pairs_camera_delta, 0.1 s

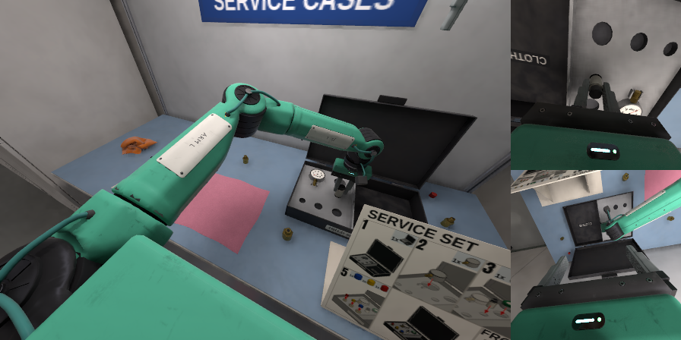R 381 -233 267, 0 73 68, -90 -30 32, 110. L 323 73 643, 1 72 69, -91 -29 31, 25. Base. Head 26 43. Camera 569, 0 -73 -69

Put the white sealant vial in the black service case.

R: position x=+0 y=+0 z=+0 rotation rx=+0.0 ry=+0.0 rz=+0.0 | L: position x=+0 y=+4 z=+3 grip=-5 | base forward=+0 left=+0 turn_left=+0.0 | head pan=+0.0 tilt=+0.1
